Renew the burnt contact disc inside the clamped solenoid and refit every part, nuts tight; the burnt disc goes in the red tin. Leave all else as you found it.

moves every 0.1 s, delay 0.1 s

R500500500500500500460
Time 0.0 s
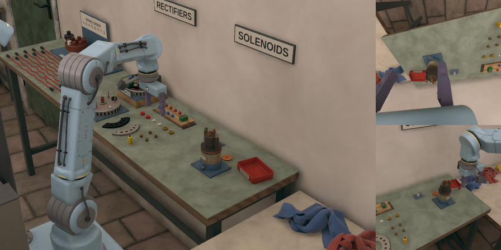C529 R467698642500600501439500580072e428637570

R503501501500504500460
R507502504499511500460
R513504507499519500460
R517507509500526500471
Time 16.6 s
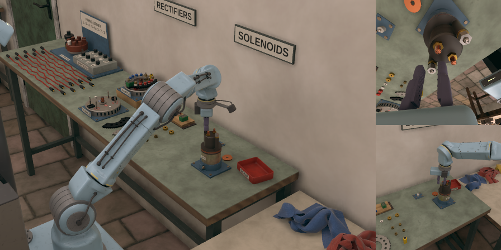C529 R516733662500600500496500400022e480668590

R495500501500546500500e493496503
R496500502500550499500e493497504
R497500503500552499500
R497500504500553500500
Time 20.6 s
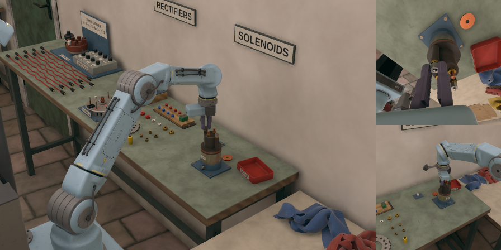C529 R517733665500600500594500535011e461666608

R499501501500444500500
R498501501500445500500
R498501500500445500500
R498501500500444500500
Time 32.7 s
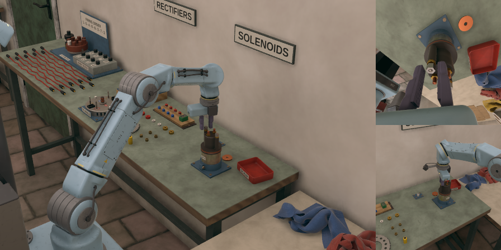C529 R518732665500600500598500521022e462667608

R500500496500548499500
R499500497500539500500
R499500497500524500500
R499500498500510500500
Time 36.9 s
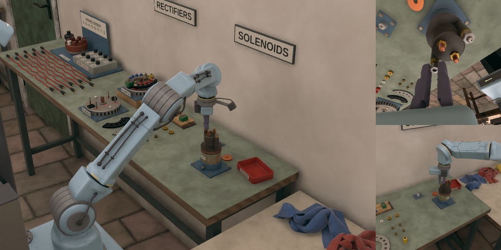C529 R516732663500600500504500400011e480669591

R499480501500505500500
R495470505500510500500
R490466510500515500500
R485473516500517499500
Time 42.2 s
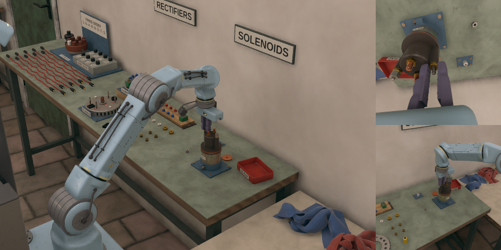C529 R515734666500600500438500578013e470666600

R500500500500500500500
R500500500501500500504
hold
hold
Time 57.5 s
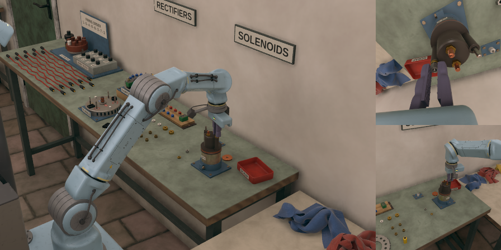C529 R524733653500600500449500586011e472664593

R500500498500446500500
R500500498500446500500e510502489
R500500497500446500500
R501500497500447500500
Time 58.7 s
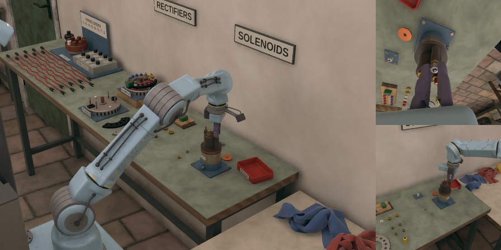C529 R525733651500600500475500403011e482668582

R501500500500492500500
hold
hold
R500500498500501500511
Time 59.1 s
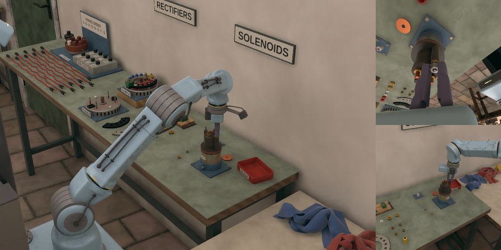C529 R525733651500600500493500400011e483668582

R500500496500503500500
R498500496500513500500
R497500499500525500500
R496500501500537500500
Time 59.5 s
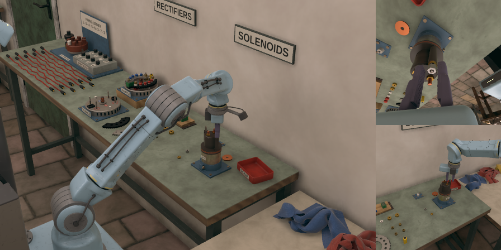C529 R525733649500600500485500401022e483667581

R496500502500545500500
R496500503500551500500
R496500503500552500500
R497500504500552500500
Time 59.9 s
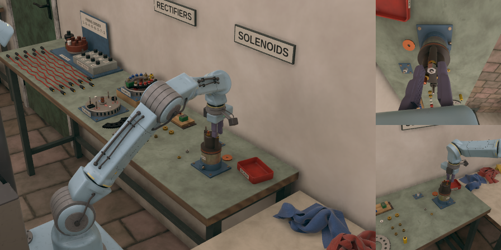C529 R523733650500600500429500430022e479665584

R498500505500552499500
R500500505500553499500e494499509
R500500505500554500500
R501500504500552500500
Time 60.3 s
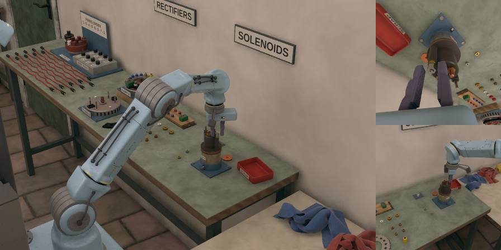C529 R522733652500600500400500502022e476664587

R502500505500553500500
R503500504500554500500
R504500503500556500500
R504500503500556500500
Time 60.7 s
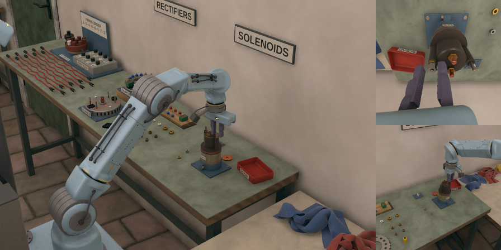C529 R523733654500600500431500573022e473664592

R505500502500556500500
R505501501499555500500
R505500500499556500500e496503508
R505500499500555500500
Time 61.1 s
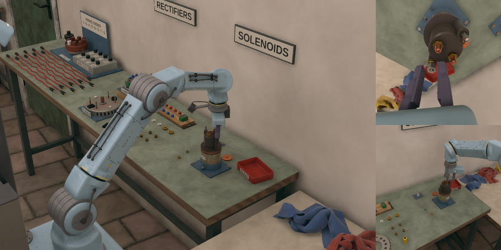C529 R525733655500600500508500600022e470665597

R505500496500556500500
R504500497500554500500
R503500496500555499500
R502501495500555499500
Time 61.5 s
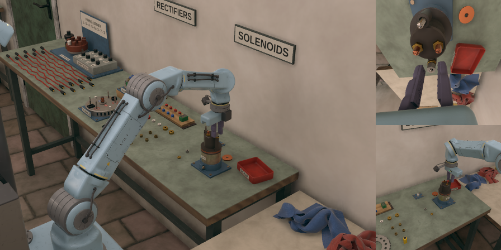C529 R527733654500600500579500561022e468665600

R501500495500556500500
R500500495500555500500
R500500495500549500500
R499499496500541500500
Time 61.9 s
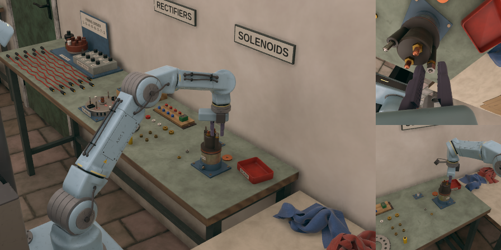C529 R528733652500600500599500484022e464665604

R499500498500527500500
R499501499500512500500
hold
hold
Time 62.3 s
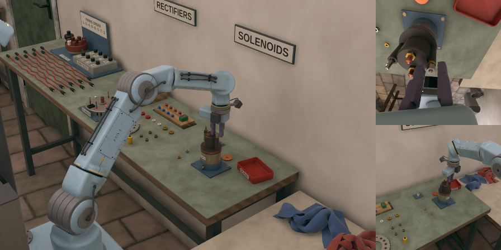C529 R527733651500600500583500444022e461665606

hold
R498500502500500500486
R496500503500498500500
R497500503500487500500e502498496
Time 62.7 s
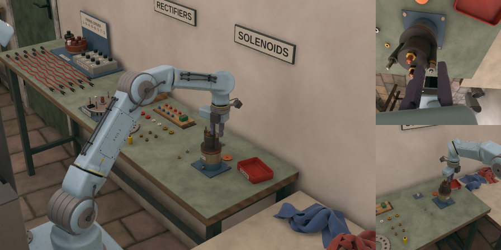C529 R527733651500600500583500444020e461665606

R499499502500475500500
R501499502500461500495
R501499502500450500500
R500499502500446500500
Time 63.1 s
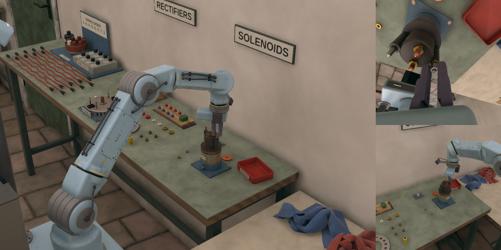C529 R526733652500600500599500485011e463664604

R500499502500444500500
R499499502500445500500
R499499502500444501500
R499499501500445501500
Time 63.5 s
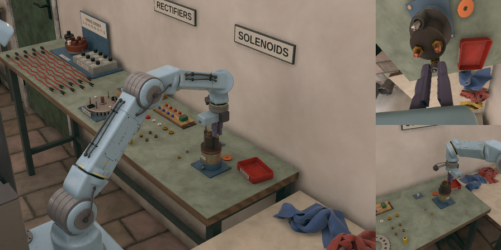C529 R526733653500600500577500564011e466664600

R499499501500446500500
R498499500500444500500e509500489
R498499500500445500500
R498499499500445500500
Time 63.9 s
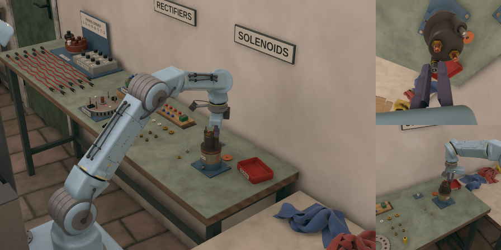C529 R525733654500600500506500600011e470664596

R498499499500444500500
R499499498500445500500
R499499498500446500500
R499499498500447500500
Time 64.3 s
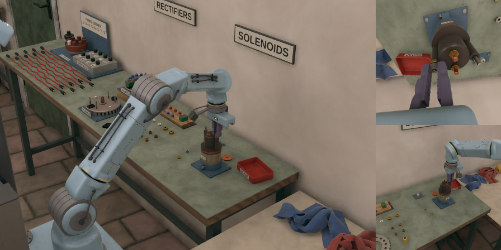C529 R524733653500600500430500572011e473664592

R500499498500447500500
R500499497500448501500e510502489
R501499497500447501500
R501499497500447500500
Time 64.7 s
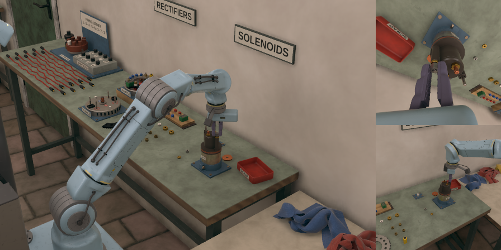C529 R523733652500600500400500501011e476664588

R501499498500447500500
R502499498500448500500
R502499498501449501500
R502499498501449501500
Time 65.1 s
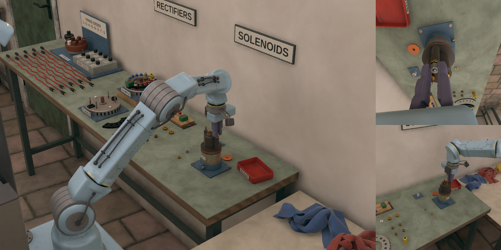C529 R524733651500600500429500429011e479666585

R503499499500453500500
R502499499500462500500e508506495
R502499499500472500500
R501499500500486500500
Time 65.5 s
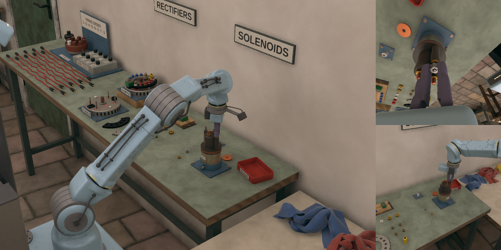C529 R525733651500600500485500401011e483668582

hold
hold
R500499498500500500511
R500499496500502500500
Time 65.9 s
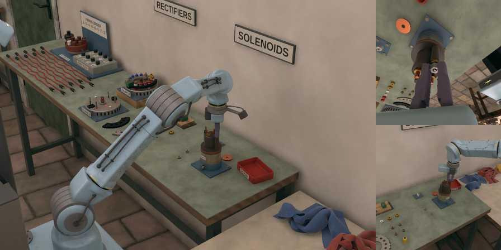C529 R525733651500600500493500400011e483668582

R499499495500513500500
R497501498500525500500
R496501501500538500500
R496500502500547500500
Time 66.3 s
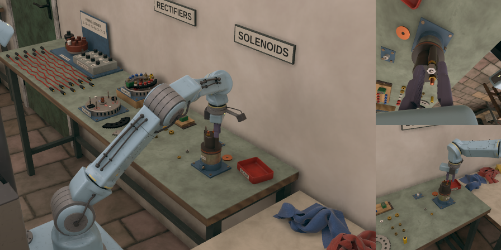C529 R524733649500600500467500405022e482667581

R496500503500550500500
R496500504500551500500
R497500504500552500500
R498500504500552499500e494498508
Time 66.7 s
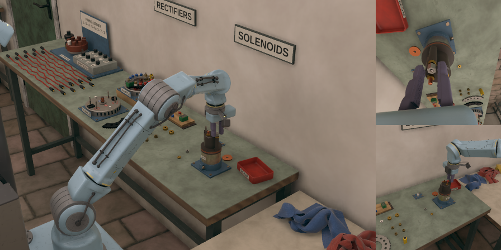C529 R523732651500600500412500453022e478665585

R499500505500553499500
R500500505500553500500
R501500505500553500500
R503500505500555500500
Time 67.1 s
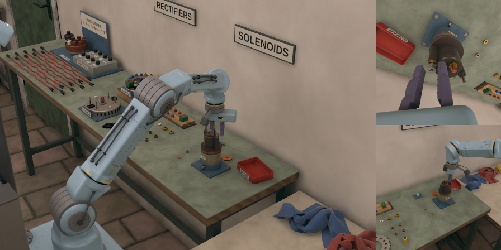C529 R522733653500600500405500531022e475664588

R503499504500554500500
R504500503500554500500
R504500503500555500500
R505500502500556500500
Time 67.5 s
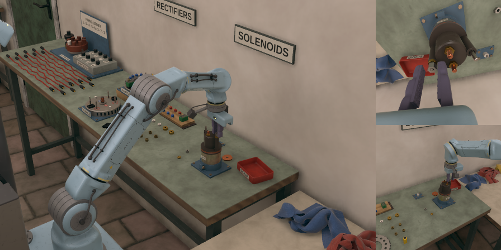C529 R524732655500600501457500590022e472664593

R505500501499556500500
R505500499499555500500e497502507
R505501498500555500500
R505501497500555499500
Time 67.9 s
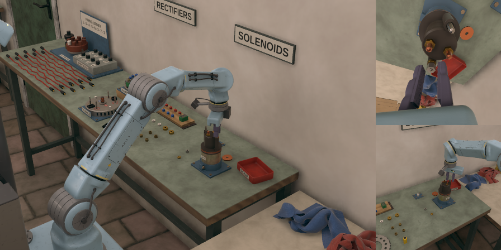C529 R526732655500600500538500592022e470665598

R504500497500555499500
R502500497500555500500
R502500495500555500500
R501500495500555500500
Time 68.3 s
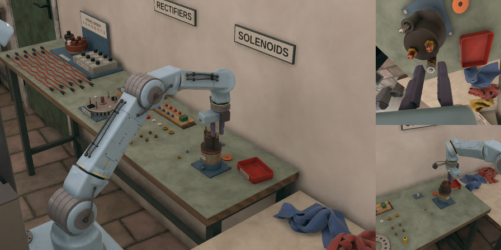C529 R527732653500600500594500534022e467665601

R500500495500555500500
R500500495500551500500
R499500496500540499500
R499500497500526499500
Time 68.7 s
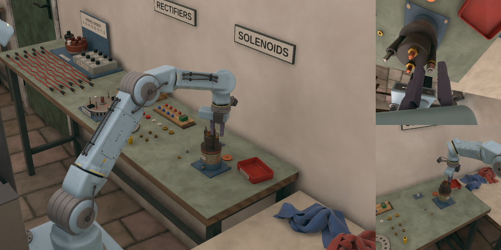C529 R528733651500600500591500459022e463665605

R499500499500513500500
R500500500
hold
hold
R498500502500500500486
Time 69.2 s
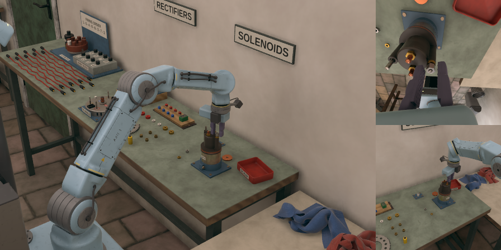C529 R527732651500600500583500444022e461665606

R496501503500498500500
R497500502500487500500
R500500500500474500500
R501500501500460500495e509499490
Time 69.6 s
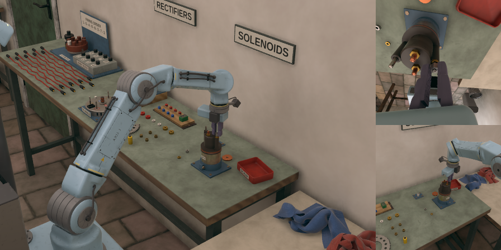C529 R526732652500600500587500450012e461664606

R501500502500450500500
R500500502500446500500
R500500502500445500500
R500500501500445500500
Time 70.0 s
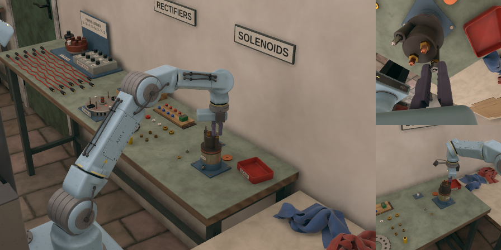C529 R526732653500600500599500517011e465664602

R499500501500444500500
R499500501500445500500
R499500500500446500500
R499500500500444500500
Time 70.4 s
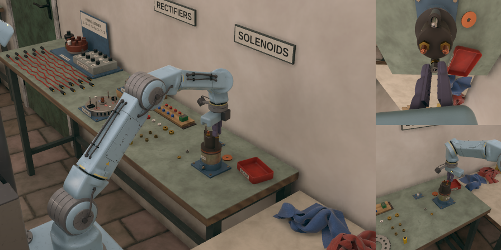C529 R525732654500600500555500584011e468664598

R499500500499444500500
R499500499499445500500
R499500499500445500500e510501488
R499500498500445500500
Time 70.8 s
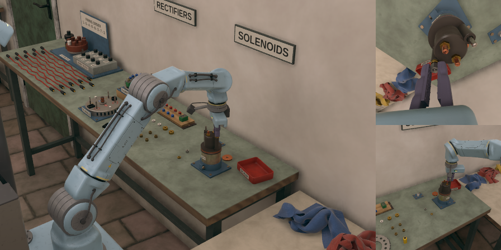C529 R524732654500600500474500597011e471664595

R499500498500445500500
R500500498500447500500
R500500498500447500500
R500500498500448500500
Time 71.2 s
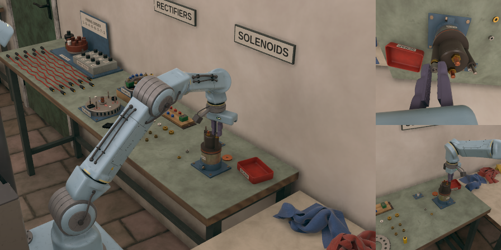C529 R523732653500600500412500547011e474664590

R501500498500447501500
R501500498500448501500
R502500498501447500500
R502500498501447500500
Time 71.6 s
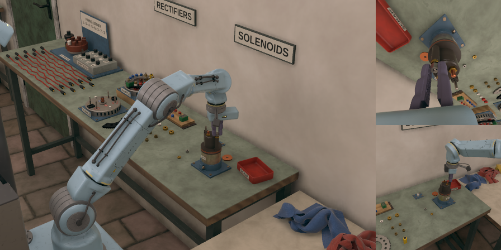C529 R524732652500600499404500472011e477665587

R502500498500448500500e511505491
R502500499500448501500
R502500499500453501500
R502500499500462500500
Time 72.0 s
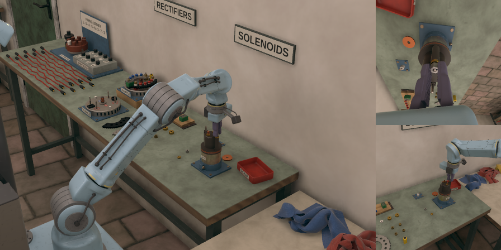C529 R524732651500600500453500412011e482667583

R501500499500472500500
R501500500500486501500
R500500500
R500500500500500500500
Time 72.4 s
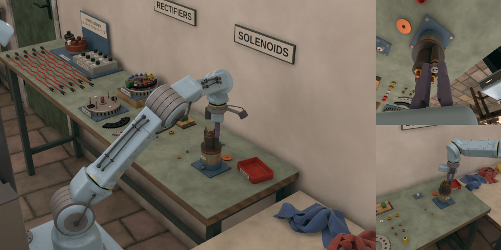C529 R525732651500600500493500400011e483668582

hold
hold
R500500498500500500511
R499500496500502500500
R498500496500512500500
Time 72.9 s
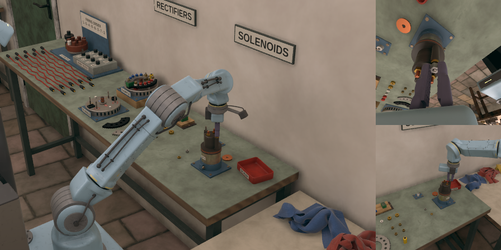C529 R525732651500600500493500400014e483668582

R498500499500525500500
R497500501500537500500
R496500501500547499500
R496500502500551499500
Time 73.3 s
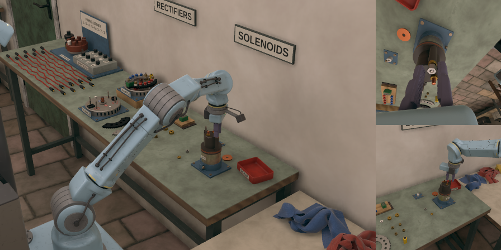C529 R524732650500600500460500408022e481666582

R496500504500552500500e493497507
R498500505500553500500e494498508
R498500505500553500500e493498509
R499500505500552500500
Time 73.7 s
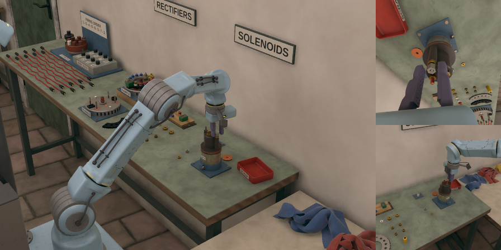C529 R523732651500600500407500463022e478664585

R500500504500552500500
R501500505499553500500
R502500505499554500500
R503500504500554499500
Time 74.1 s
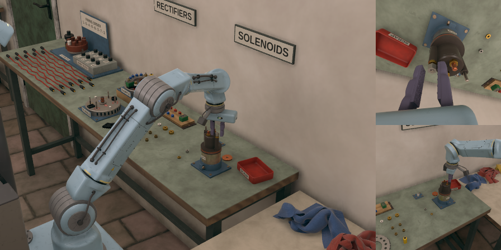C529 R522732653500600500408500540022e474664590

R504500503500555499500
R505499503500556500500
R505500502500555500500
R505500500500555500500e497502507
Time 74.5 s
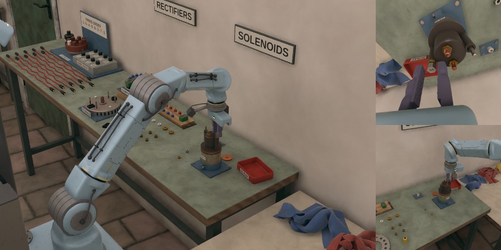C529 R524732655500600500467500595022e471664595

R505500499500556500500
R506501498500556500500
R504500498500555500500
R504500497500556500500
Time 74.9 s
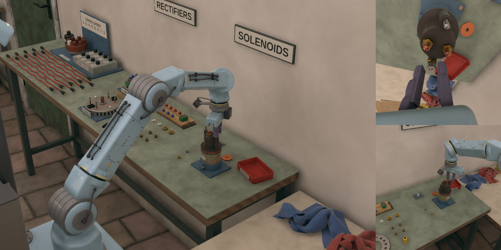C529 R526732655500600500547500588022e469665598

R503500496500556500500
R502500495500554500500
R501500495500556500500
R500500495499555500500
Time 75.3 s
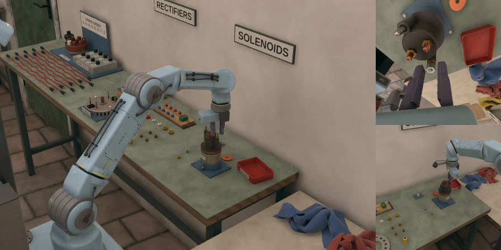C529 R528732653500600500597500524022e466665602

R499500495499551500500e492499505
R499500496500539499500
R500500497500526499500
R499500500500512500500
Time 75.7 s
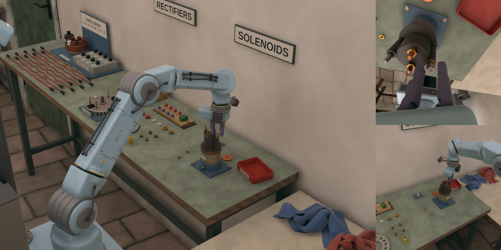C529 R528732651500600500588500453022e462664604

hold
hold
hold
R498500501500500500486
R496500503500498500500
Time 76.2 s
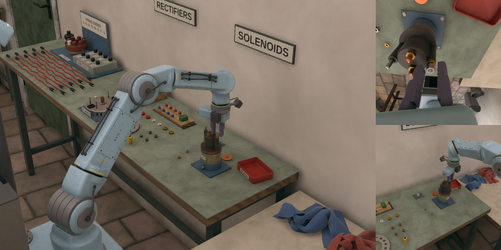C529 R527732651500600500583500444022e462664605

R496500503500487500500
R499500502500474500500
R501500501500460500495
R501500502500449500500
